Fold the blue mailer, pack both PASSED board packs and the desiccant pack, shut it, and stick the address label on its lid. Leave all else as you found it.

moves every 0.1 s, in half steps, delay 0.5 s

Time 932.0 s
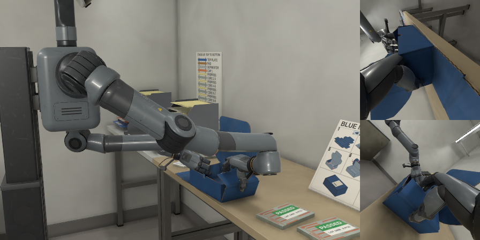C510 R546616587488583554451448570077t517497623i527588625m506593624r483595621e495555509 L527625639579548538456503590000t513464624i524451624m506455563r486457556e394586632

R506514506469504484500m500495500r500495500e512480495
R510514506471506483500m500495500r500495500
R512518507473506485500m500495500r500495500
R516518507479504485500m500495500r500495500
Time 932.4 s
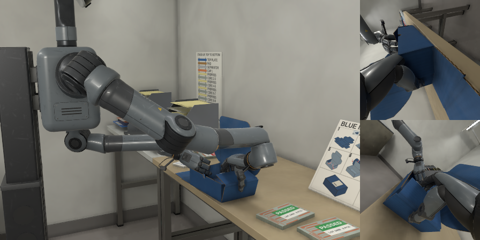C510 R546618589493591542451460578074t517497623i527588625m506587624r484589621e495555506 L527625639579548538456503590000t513464624i524451624m506455563r486457556e394586631

R518518507487502483500m500495500r500495500
R518516505497502482500m500495500r500495500
R516516503507502480500m500495500r500495500
R516516501513500477500m500495500r500495500
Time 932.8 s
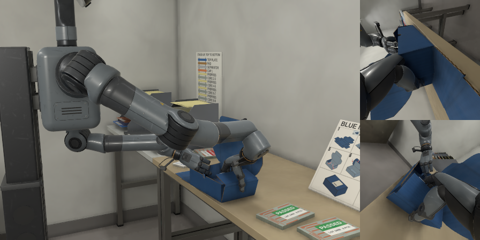C510 R547621590505598520451485586069t517499623i527588625m506581624r484583621e497552505 L527625639579548538456503590000t513464624i524451624m506455563r486457556e394586631

R516514501515500473500m500495500r500495500
R514512501518500469500m500495500r500495500
R512512501518500469500m500495500r500495500
R510510498518500469500m500495500r500495500
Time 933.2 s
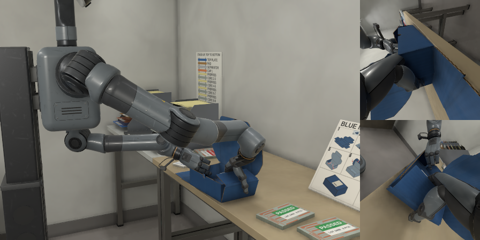C510 R551625590518598509452500588066t517499623i527588625m506575624r485577621e498551507 L527625639579548538456503590000t513464624i524451624m506455563r486457556e394586631

R508510500515498471500m500495500r500500499e482516469
R504510500515498473500m500495500
R500508500515500475500m500495500
R498508500513500481500m500495500r500499500
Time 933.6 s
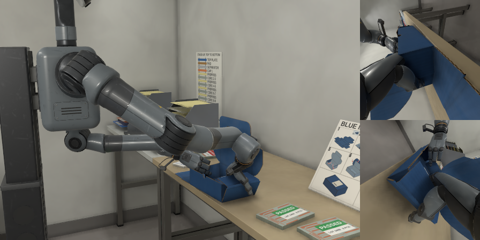C510 R555627590537591519453500588065t517497623i527588625m506569624r485570621e494555500 L527625639579548538456503590000t514464624i524451624m506455563r486457556e394586631

R496510500509500484500m500495500r500499500
R496510500507500488500m500495500r500499500
R496512500504498492500m500497500
R496510500504498492500t500513501i499493500m500498498r500497499
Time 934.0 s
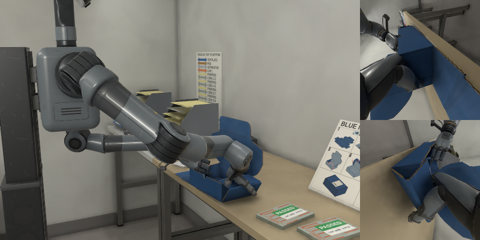C510 R557627590553580528452501588063t517497623i527589624m506564624r485570621e490559493 L527625639579548538456503590000t514464624i524451624m506455563r486457556e394586631

Rt501525501i499487500m500495497r500496499
R498510500t501533499i499484499m500493496r500494499 Lt507469486i498519491
Ri499488500m500492496
Rt501528499i500493500r501493498
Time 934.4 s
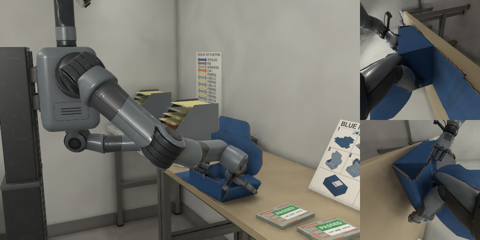C510 R557626590563571533453500588060t517497623i527589624m506558625r485574621e488560490 L527624639579548538456503590000t513464624i524451624m506455563r486457556e393586631

Rt501525500m500492496r501492498
hold
hold
Rt500513500i500497500m500496498r500496499
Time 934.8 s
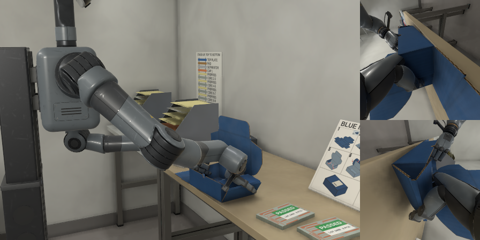C510 R557625590563570534453500588050t517502623i527581624m506557624r485575621e487561490 L527624639580547538456503590000t513463623i524451625m506455563r486457556e393586631

Rt500501500i500501500m500500501r500500501
Rt500499500m500501500r500501500
Ri500501500m500502500r500501500
Rt500499500m500502499r500501499
R496510500t500499500i500501501m500503500r500501499
Rt500494500i501506501m500512501r499509499
Rt499489500i501510501m500527500r499512500
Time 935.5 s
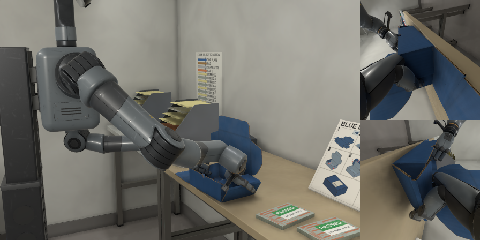C510 R557625590563570533453500588049t517504623i527582624m506558624r485576621e487561490 L527624639580547538456503590000t513464623i524451624m506455563r486457556e393586631

Rt500489499i502518499m500529500r498521499
Rt500492499i502517498m500521501r499510500
R494492496500498500500t501512503i500495500m500491499r501488500
R492462492498498502500t501515504i498485502
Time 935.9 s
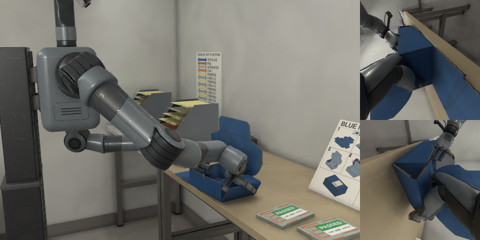C510 R557625590564569534453500588056t518500623i527585624m506560624r485579621e487561490 L527624639579548538456503590000t513464623i524451624m506455563r486457556e393586631

R495432488497496512500t501514503i498485501r501486500
R493414482495494528500t500509501m500497499 L498514502
R493420476494490540500t500506501i500498500
R495434472496486544500t499497499m500503501r500498500
